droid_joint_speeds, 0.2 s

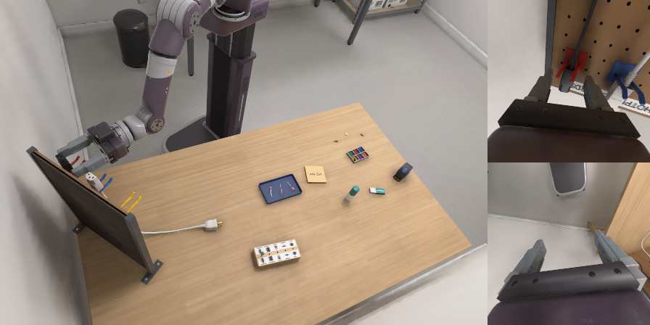R joints -34 -3 16 125 0 42 34, 284 -39 1263, 0 0 -100, 0 100 0, 94. L joints 22 75 5 70 -25 -62 13, 730 373 1173, 100 0 -1, 0 100 -1, 60. Torso joints 936. Base. Camera 780 921 1873, -45 -34 -83, -73 67 12

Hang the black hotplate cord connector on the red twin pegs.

[0.00, 0.00, 0.00, 0.00, 0.00, 0.00, 0.00, 0.00, 0.09, -0.29, 0.22, 0.44, -0.02, -0.35, -0.13, 0.36, 0.000, 0.000, 0.000, 0.00]
